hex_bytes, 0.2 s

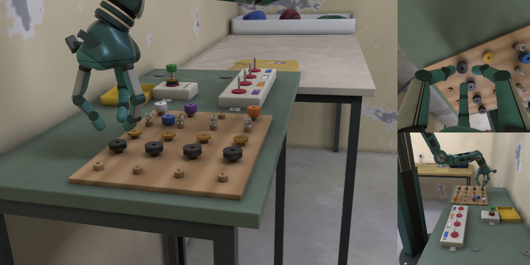R -146 223 694, 0 100 1, 93 0 38, 37, tips 0 -27 153, 23 14 152, -23 13 152. Base. Camera 292, -1 34 94, 100 4 0

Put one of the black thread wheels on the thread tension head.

7E87DA8538067F87D8BF1800800800800800800800800800800800800
